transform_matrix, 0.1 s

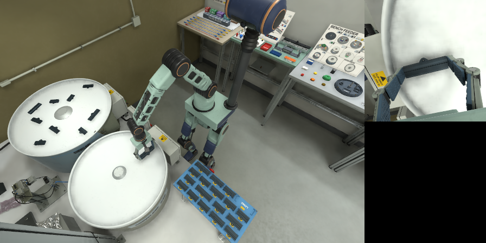R 489 -54 24, 0 0 -100, 100 1 0, 99. Base. Camera 657 446 1011, -40 -41 -82, -70 72 -3
matrix: -0.006 1.000 0.002 0.489 1.000 0.006 -0.001 -0.054 -0.001 0.002 -1.000 0.024; gripper: 0.099
base: 0.000 0.000 0.000

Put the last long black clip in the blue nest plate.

matrix: 0.003 1.000 0.002 0.487 1.000 -0.003 -0.001 -0.049 -0.001 0.002 -1.000 0.042; gripper: 0.094
